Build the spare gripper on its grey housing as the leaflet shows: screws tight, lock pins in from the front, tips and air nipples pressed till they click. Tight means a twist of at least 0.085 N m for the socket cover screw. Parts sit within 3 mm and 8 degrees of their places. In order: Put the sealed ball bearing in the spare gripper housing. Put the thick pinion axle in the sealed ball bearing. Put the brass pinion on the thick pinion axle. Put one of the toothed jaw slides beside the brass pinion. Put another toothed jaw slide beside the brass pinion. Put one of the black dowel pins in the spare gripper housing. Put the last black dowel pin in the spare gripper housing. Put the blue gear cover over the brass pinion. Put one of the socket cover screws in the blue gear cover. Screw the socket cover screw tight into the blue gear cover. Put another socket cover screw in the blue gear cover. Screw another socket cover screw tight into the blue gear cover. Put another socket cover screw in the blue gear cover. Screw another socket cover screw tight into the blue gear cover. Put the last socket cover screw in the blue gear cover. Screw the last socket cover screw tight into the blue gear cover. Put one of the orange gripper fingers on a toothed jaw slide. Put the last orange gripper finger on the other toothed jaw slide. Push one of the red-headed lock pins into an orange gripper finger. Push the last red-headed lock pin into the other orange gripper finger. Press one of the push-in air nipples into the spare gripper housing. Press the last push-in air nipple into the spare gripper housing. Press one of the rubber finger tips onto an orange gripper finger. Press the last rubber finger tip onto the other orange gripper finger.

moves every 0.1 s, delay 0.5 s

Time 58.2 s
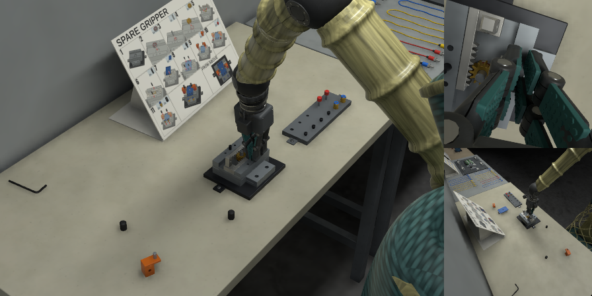C539 R525773583508599510579499439006e542626500

hold
hold
R500500500500500500511
hold
hold
R500500500
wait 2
R500495500
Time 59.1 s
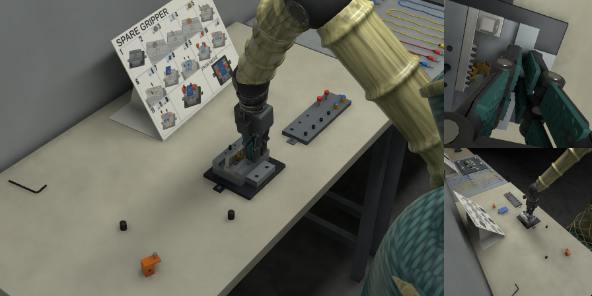C539 R525773583508599510579499439006e542626501

R500488500
R500480500
R500477505500500500540
R500485525499500501540
R501497547498500502540
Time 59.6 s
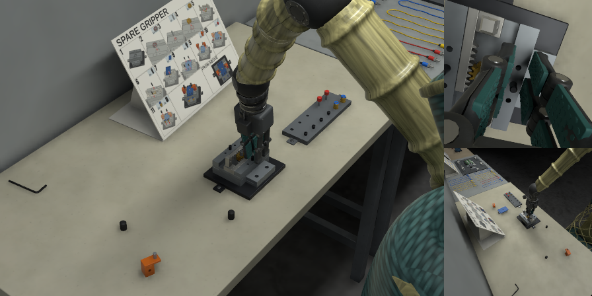C539 R525773583508599510579499439018e542626501

R502508559497500502540
R501512560497500503540
R501511559498500503529
R501511559498500503500
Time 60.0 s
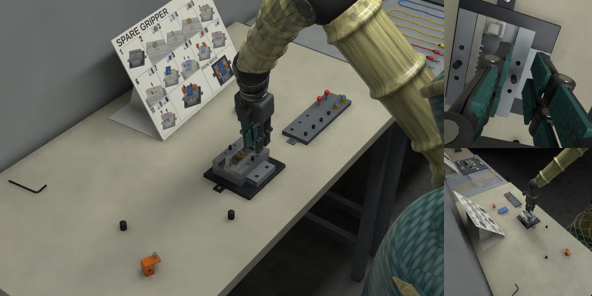C539 R525766584508599510579499439022e544623498

R501512560498500503500
R502514560498500503500
R501515554499500502500
R501517545499500502500
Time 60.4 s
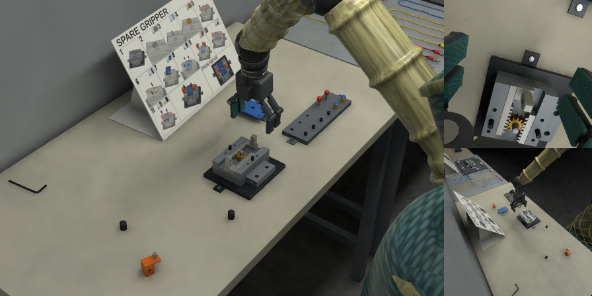C539 R525768611505600505579499439103e549630518

R500518527
R500517512
R498511502501500501500
R498506499
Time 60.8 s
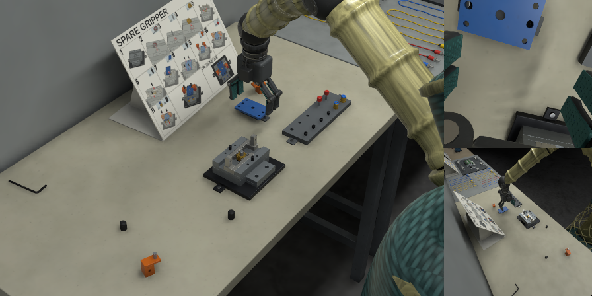C539 R526773637502600501579499439106e554644540

hold
hold
hold
hold
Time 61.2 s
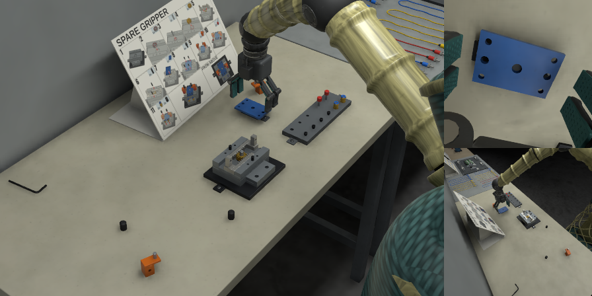C539 R526781648500600499579499439106e556657551

hold
hold
R500504500
R500507500
R500509499
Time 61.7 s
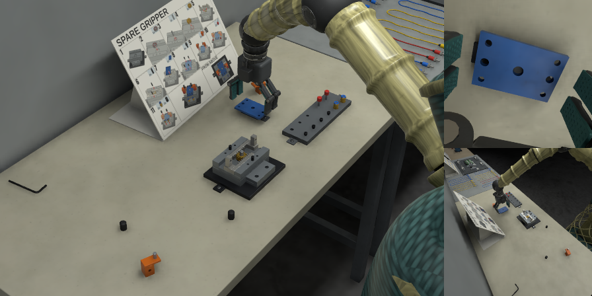C539 R526782647500600500579500439106e556658552

R500508499
hold
hold
R500500499500500500460
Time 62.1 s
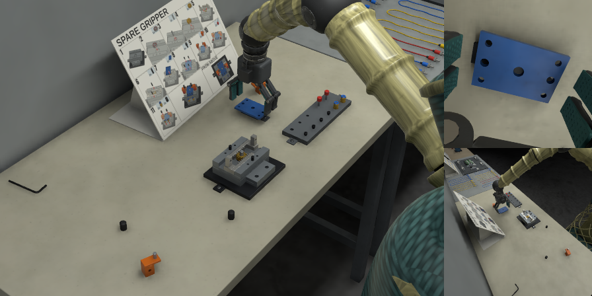C539 R526783647500600500579500439106e556658552

R500500499500500500460
R500500500500500500460
R500500500500500500490
R500500500500500500490
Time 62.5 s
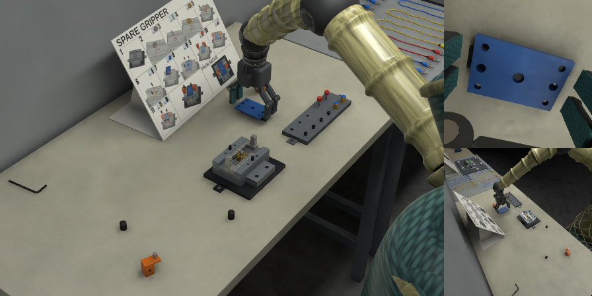C539 R526786647500600500579500439106e556660553

R500500499500500500490
hold
hold
R500500500
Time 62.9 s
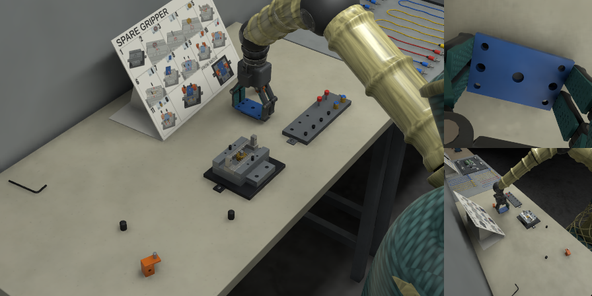C539 R526786647500600500579500439088e556660553

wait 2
R500495500
R500490500
R500482499
R499476496
R497471483
R495472468
R492476455
R490482447
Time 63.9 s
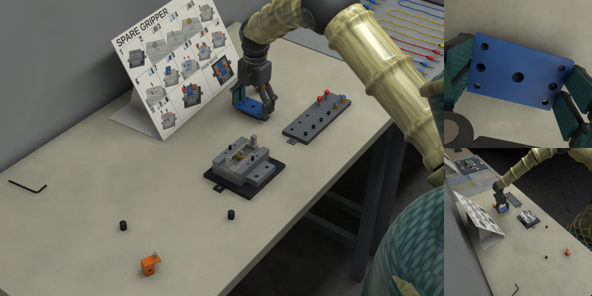C539 R526784647500600500579500439088e556659553

R490486445
R491487445
R491487444
R490487444
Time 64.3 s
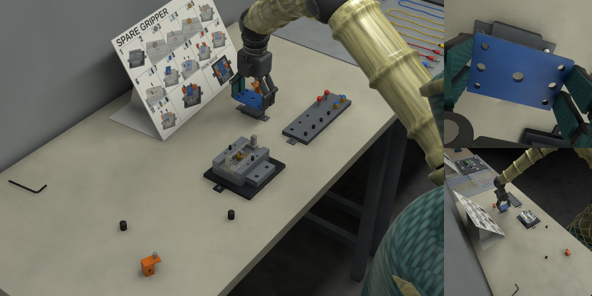C539 R525773640499600500579501439088e556648545

R490487445
R490491447
R493505459
R495518472
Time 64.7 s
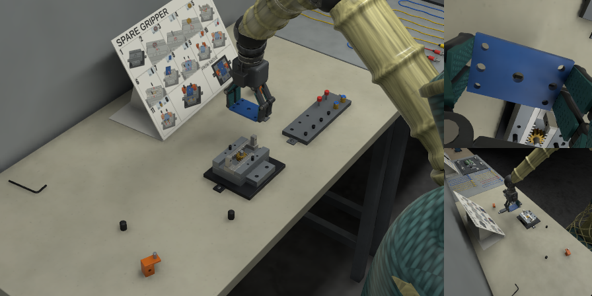C539 R521767617499600500579501439088e553634529

R497522487
R499518496
R500511499
R500505500
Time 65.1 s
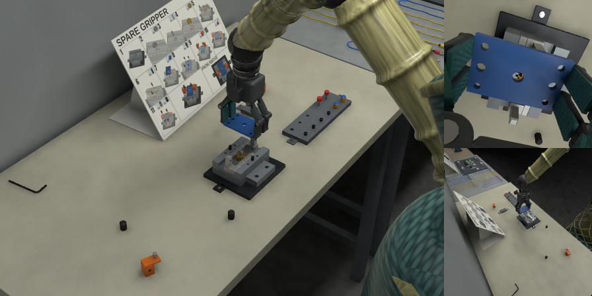C539 R517762596500600500579501439088e551623511

R500502500
hold
hold
hold
